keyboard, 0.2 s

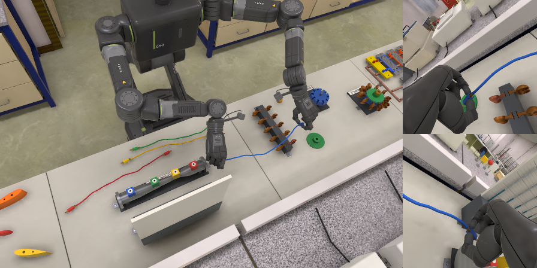R 131 1032 483, -6 97 -25, 17 -23 -96, 2, tips 18 34 106, 18 58 108, 6 45 62, -10 43 56, -22 42 51. L 482 999 652, 10 99 -7, -61 12 78, 3, tips 17 -34 106, 18 -59 108, 6 -45 62, -10 -43 55, -22 -42 51. Base. Camera 1120, 6 86 51, 100 -7 0

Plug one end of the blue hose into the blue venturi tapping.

R> a4 r8 w3 e3 l8 x2 L> a8 r3 w1 k5 q2 j5 x3
